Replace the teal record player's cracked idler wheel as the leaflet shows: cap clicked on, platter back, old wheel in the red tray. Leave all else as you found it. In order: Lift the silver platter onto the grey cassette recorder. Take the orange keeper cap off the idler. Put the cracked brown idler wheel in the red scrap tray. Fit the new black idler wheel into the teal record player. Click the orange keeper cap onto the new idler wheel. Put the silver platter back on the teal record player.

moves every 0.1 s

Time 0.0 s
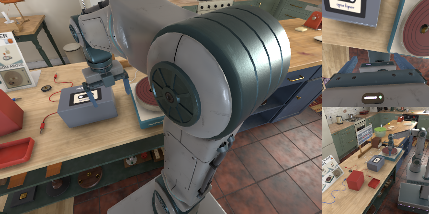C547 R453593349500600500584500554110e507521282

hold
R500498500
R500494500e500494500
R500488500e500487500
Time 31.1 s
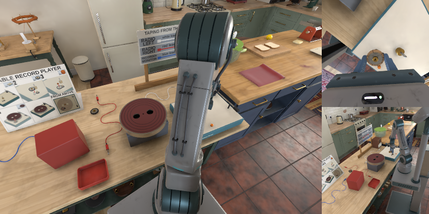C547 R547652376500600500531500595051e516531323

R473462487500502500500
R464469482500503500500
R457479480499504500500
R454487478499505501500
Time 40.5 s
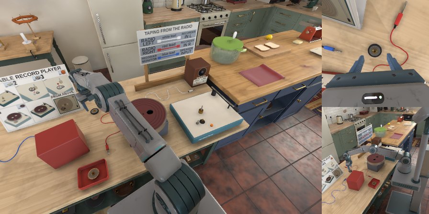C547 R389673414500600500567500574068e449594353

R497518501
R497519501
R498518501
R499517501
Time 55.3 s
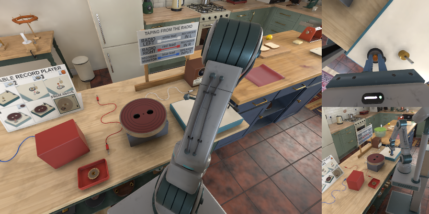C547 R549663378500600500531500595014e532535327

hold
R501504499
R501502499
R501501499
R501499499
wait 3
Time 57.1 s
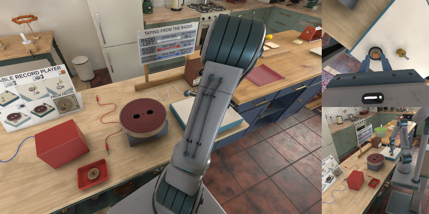C547 R547656377500600500531500595032e528532322

R474469500500506500500
R466476500500511500500
R459483500500515500500
R456486500500518501500
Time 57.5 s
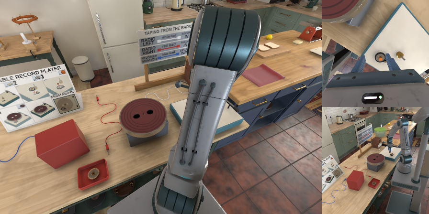C547 R533645377500600500544499590060e520527314

R451488500500519501500
R447490500499519500500
R445491501499518500500
R445491501500518501500
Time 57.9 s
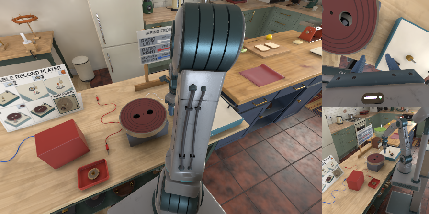C547 R512641378501600500567500574060e512526311

R445491500500518501500
R446491500500518501500
R448492501500518500500
R451494500500518500500
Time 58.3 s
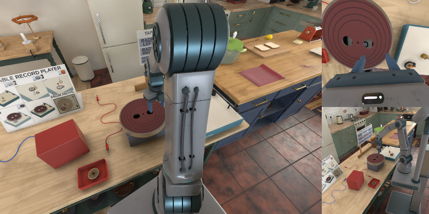C547 R489637378500600500584500554060e505525310

R460497500500515501500
R470501500500511501500
R481504500
R488507500
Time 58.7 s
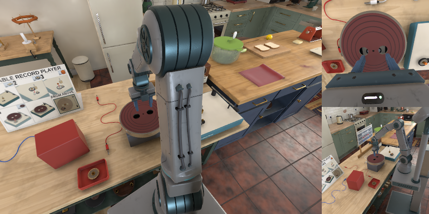C547 R476636378500600500592500539060e501526312

R494505500
hold
hold
hold
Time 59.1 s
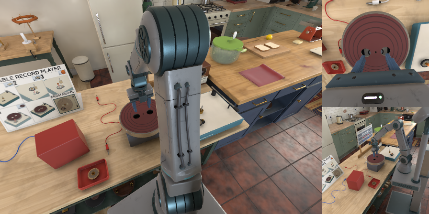C547 R473638378500600500592500539060e501527313

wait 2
R500500500500501500500
hold
R500500500500500500500
hold
R500501500
R500508500
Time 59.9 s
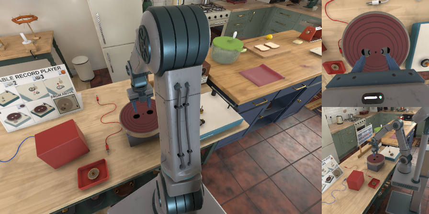C547 R473638378500600500592500539060e501527313

R501516500e502504511
R501520500
R501520500500501500500
R499519500
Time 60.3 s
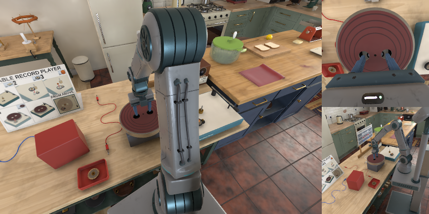C547 R474646378500600500592500538060e501529318

R499519500
R500516500
R501512500
R500506500
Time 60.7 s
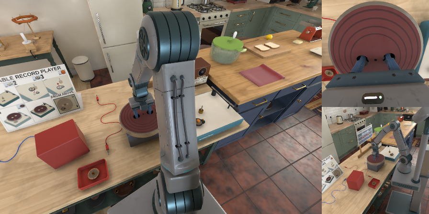C547 R474653378500600500593500538060e500531323

hold
R500500500
R500500500500500500460
R500500500500500500460
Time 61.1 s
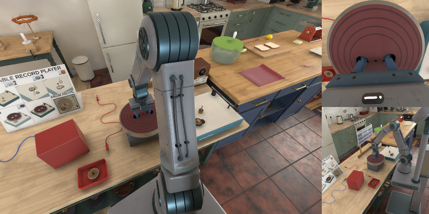C547 R474653378500600500593500538039e499531323

R500500500500500500460
R500500500500500500490
R500500500500500500490
R500500500500500500490
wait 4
R500493500
R501485500
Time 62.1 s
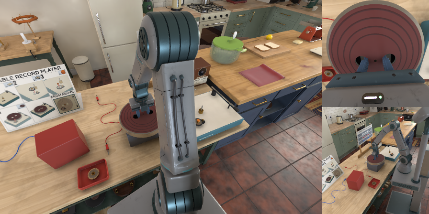C547 R474653378500600500592500538038e500531323

R508476502
R518470505
R533475509
R544483511
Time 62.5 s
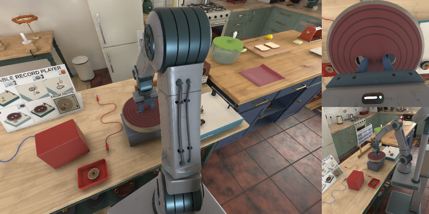C547 R481643380500600500592500538038e504528317

R550491512
R550494513
R550496513
R549497513
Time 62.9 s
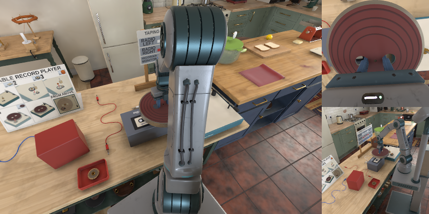C547 R502642385500600500592500538038e510528317

R550497512
R550496512
R550496512
R550496512
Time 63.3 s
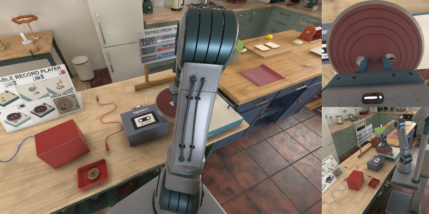C547 R521641390500600500592500538038e516530321

R550497512
R549498513
R548501512
R545504511
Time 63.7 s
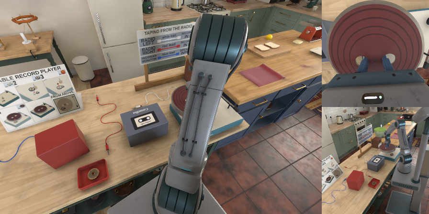C547 R544642396499600500592501538038e524534326

R537509509
R526513506
R513513503500499499500
R503510500
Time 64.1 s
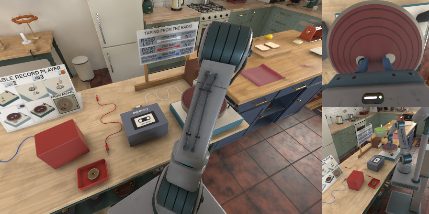C547 R556648398500600500592500539038e530539332

R499503499
R498499500
R500496500
hold
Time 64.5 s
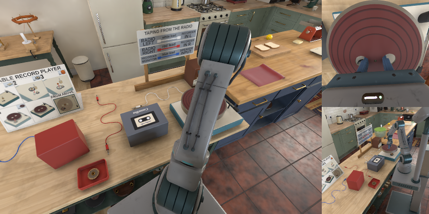C547 R557650398500600500592500539038e531539333

hold
hold
hold
R499503500
R499509500
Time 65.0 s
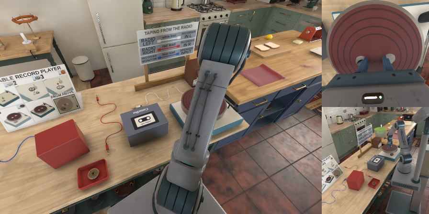C547 R556651399500600500592500539038e531539333

R500511499
R500509499
R500508499e506504503
R499508499
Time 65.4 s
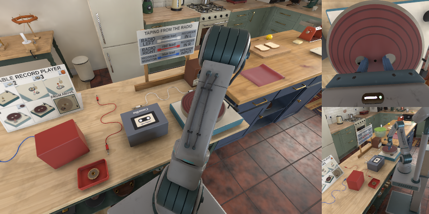C547 R557657399500600500592500539038e532542336

R499510500
R499509500
R498508500
R498507500
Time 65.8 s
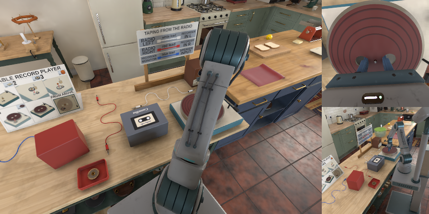C547 R556662399500600500592500539038e533544338

R498507500
R498506500
R498503500
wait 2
R499500500
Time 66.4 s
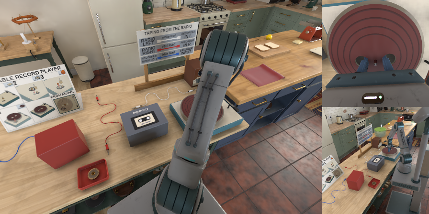C547 R557664399500600500592500539038e534545339

R499501500500500500522
hold
hold
R501500499
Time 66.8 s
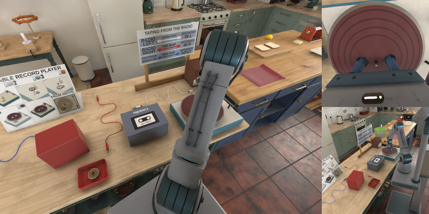C547 R556664399500600500592500539060e534545339

hold
R501500499
hold
hold
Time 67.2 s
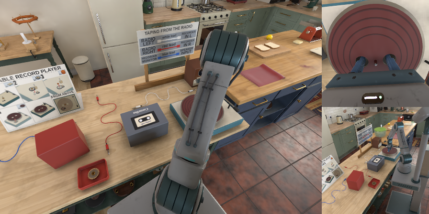C547 R557664399500600500592500539060e534545339

R500491500
R500481500
R499468499
R498459496500500500520
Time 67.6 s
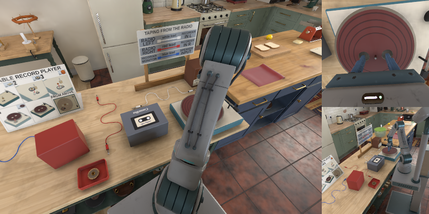C547 R556654398500600500592500539062e533542335

R496454490
R494455484
R493461483
R493470485
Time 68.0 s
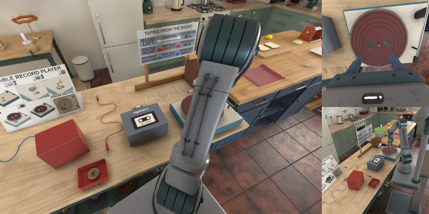C547 R554636392501600500592499539080e528533324

R495479489
R497487493
R499494496
hold
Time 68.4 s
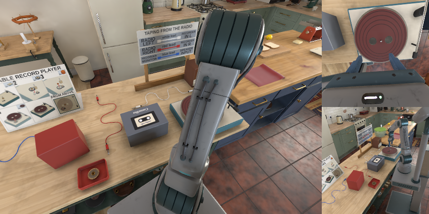C547 R553632389500600500592500539080e525530318

R500500500
hold
hold
hold
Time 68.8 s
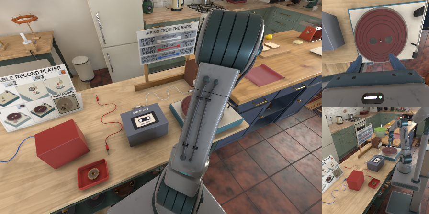C547 R553632389500600500592500539080e525530318

hold
hold
hold
hold
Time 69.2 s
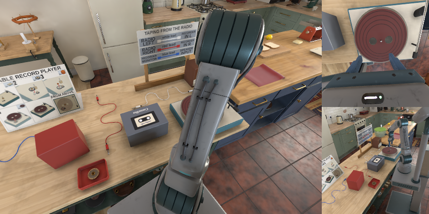C547 R553632389500600500592500539080e525530318

done
